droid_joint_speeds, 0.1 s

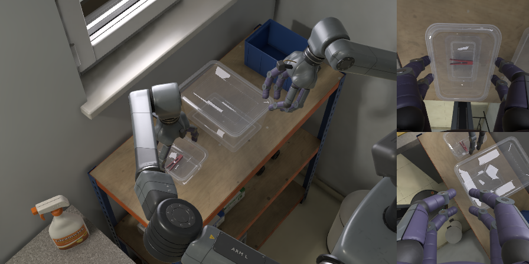R joints 33 74 -8 137 101 -89 84, 517 -217 1228, 27 40 -88, 87 -50 4, 26, tips 22 -23 176, 22 22 176, -22 23 176, -22 -23 176. L joints 109 21 -119 67 -65 77 -49, 698 46 1077, 0 0 -100, 4 -100 0, 133, tips 22 76 177, 22 -77 176, -22 -77 176, -22 76 176. Torso joints 718. Camera 38 614 2441, 39 -41 -83, -74 -67 -2

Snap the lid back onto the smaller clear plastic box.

[0.00, 0.00, 0.00, 0.00, 0.00, 0.00, 0.00, 0.83, 0.000, 0.000, 0.000, 0.000, 0.000, 0.000, 0.000, 0.000, 0.000, 0.000, 0.000, 0.000, 0.02, 0.07, -0.01, 0.09, -0.02, -0.02, 0.02, 0.22, 0.000, 0.000, 0.000, 0.000, 0.000, 0.000, 0.000, 0.000, 0.000, 0.000, 0.000, 0.000, 0.000]
